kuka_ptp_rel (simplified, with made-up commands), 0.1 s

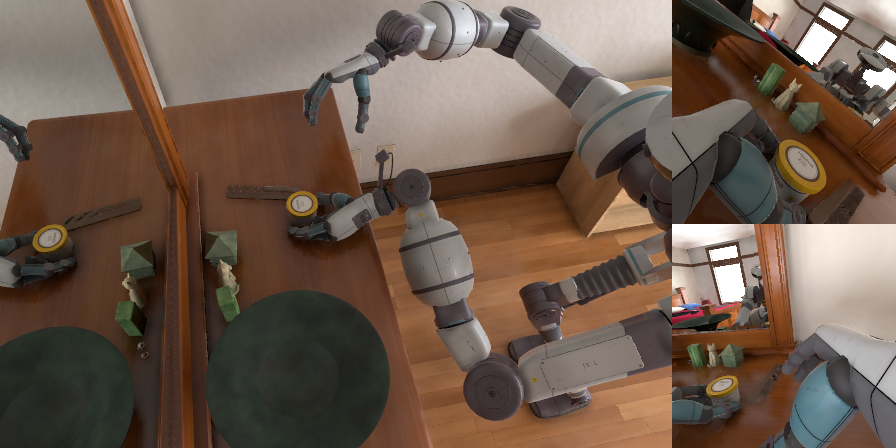R joints 60 80 -6 113 90 -46 44, 730 -397 114, 29 63 -72, 96 -15 25, 92, tips 21 2 153, 30 115 155, 6 114 154. L joints 95 3 -63 100 -10 -95 138, 840 -217 14, 73 -54 -42, -59 -81 2, 46, tips 21 -15 153, 22 -107 155, 9 -54 93. Torso joints 278. Camera 900 470 983, -11 -55 -83, -98 19 0

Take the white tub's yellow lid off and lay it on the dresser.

R: PTP_REL {A1 2.14, A2 -1.43, A3 -1.27, A4 0.12, A5 -2.23, A6 -1.81, A7 1.35}
R: GRIP(92.0)
L: GRIP(42.0)
L: SET_index({index_x 0.1, index_y 1.6, index_z 0.0})
